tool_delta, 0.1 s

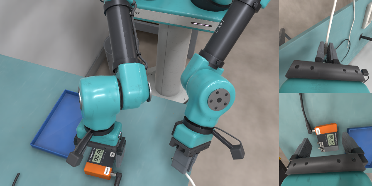R -98 648 297, -6 97 -25, -97 0 24, 90. L 102 625 261, -27 81 -53, -67 -55 -50, 12. Camera 716, 0 80 60, 100 0 0

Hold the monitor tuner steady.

R499500503501501499500 L499498502498499499488
